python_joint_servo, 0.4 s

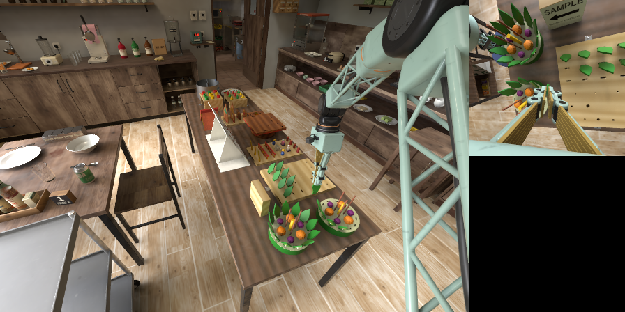R joints -25 49 87 -5 59 -101, 760 309 139, -20 -17 -96, 75 61 -26, 4. Torso joints 153. Base. Camera 48 261 788, 62 45 -64, 59 -80 0
arm.servo_j([-0.432, 0.853, 1.518, -0.085, 1.030, -1.769])
arm.gripper.move(0.004)
torso.move(0.153)
base.move(0.000, 0.000, 0.000)

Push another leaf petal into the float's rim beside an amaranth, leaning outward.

arm.servo_j([-0.492, 0.860, 1.559, -0.334, 1.046, -2.087])
arm.gripper.move(0.006)
